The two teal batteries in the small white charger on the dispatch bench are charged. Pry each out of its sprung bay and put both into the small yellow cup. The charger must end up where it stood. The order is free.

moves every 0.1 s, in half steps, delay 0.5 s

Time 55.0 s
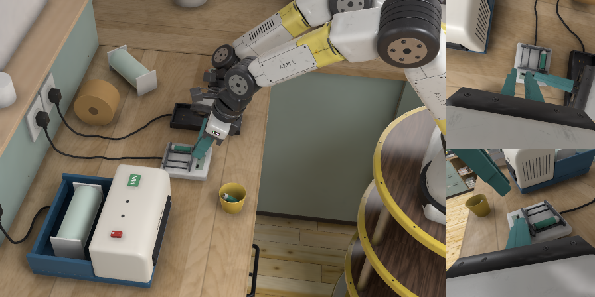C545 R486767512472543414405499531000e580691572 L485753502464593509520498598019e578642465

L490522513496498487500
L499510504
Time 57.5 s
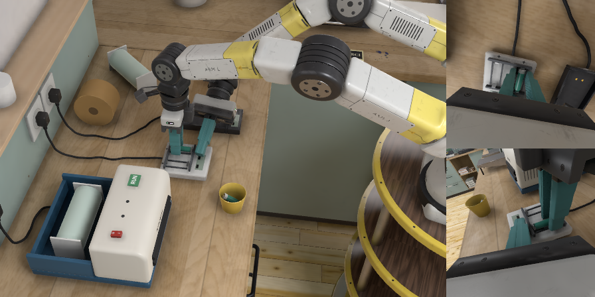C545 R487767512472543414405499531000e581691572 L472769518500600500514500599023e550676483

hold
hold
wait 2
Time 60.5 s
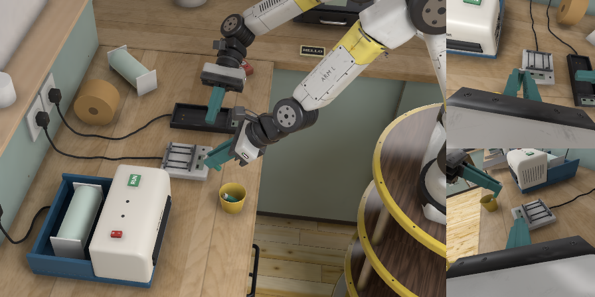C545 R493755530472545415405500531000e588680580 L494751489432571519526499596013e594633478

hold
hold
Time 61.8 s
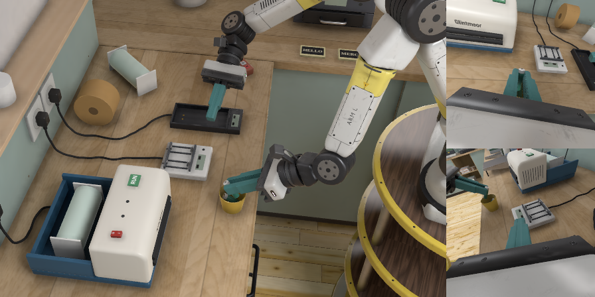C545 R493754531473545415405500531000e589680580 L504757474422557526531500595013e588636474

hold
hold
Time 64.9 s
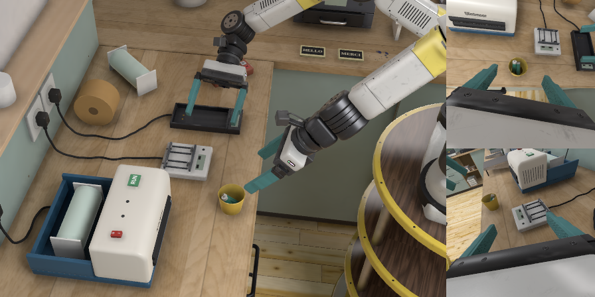C545 R493754531473545415405500530110e588680580 L519741472443580519532500595099e622625456

hold
hold
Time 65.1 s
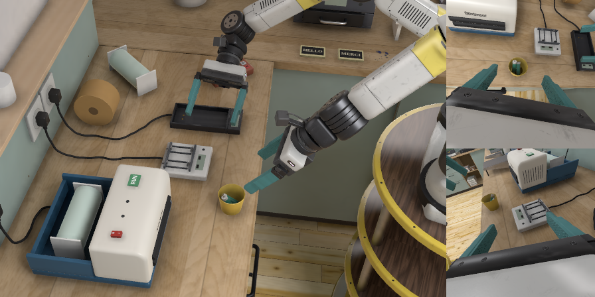C545 R493754531473545415405500530110e588680580 L519741472443580519532500595108e622625456

hold
hold
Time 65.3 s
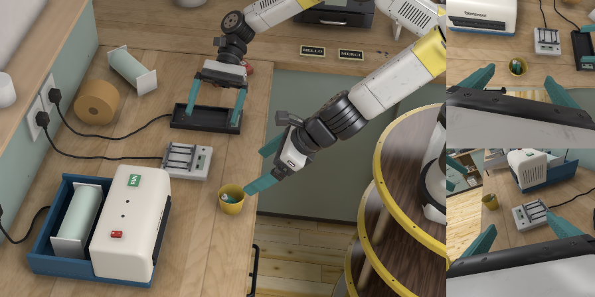C545 R493754531473545415405500530110e588680580 L519741472443580519532500595110e622625456

hold
hold
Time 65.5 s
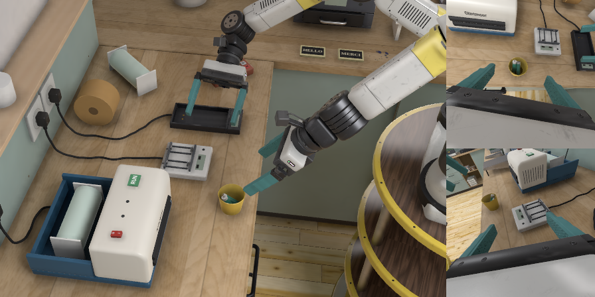C545 R493754531473545415405500530110e588680580 L519741472443580519532500595110e622625456

hold
hold
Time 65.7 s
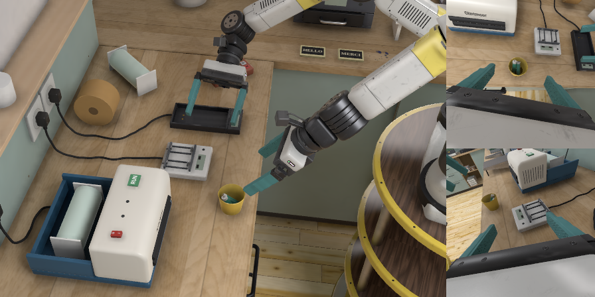C545 R493754531473545415405500530110e588680580 L519741472443580519532500595110e622625456

hold
hold
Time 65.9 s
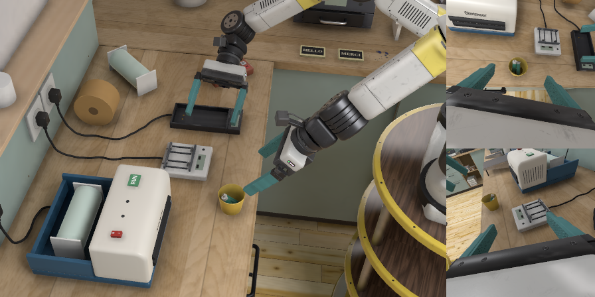C545 R493754531473545415405500530110e588680580 L519741472443580519532500595110e622625456

done
